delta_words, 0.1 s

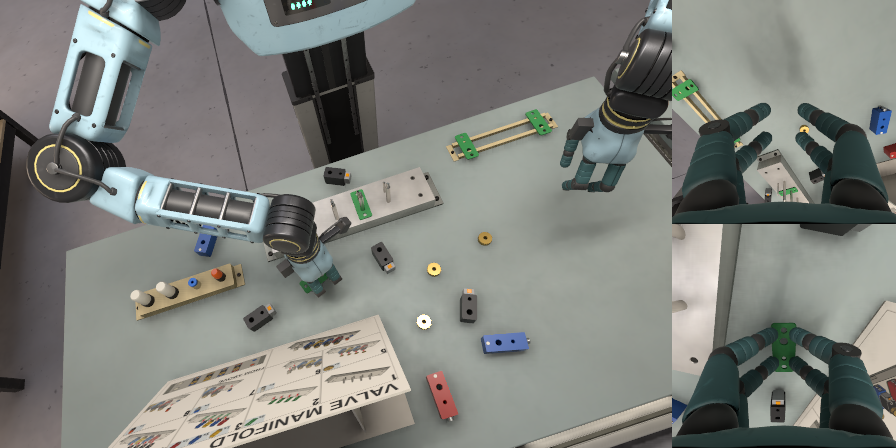R -135 717 244, 0 100 0, 59 -1 -80, 11, tips 19 -14 130, 19 13 130, -19 13 130, -19 -14 130. L 316 591 352, 0 100 0, -16 0 -99, 27, tips 19 22 131, 19 -22 131, -19 -22 131, -19 22 131. Base. Camera 763, -12 89 43, 99 14 0

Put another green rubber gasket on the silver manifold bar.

R right 29 up 42 near 18 cw 30 close 11t500502499i500496499m500496499r500505498 L right 0 open 1t500500500i500500500m500500500r500500500 B500500500
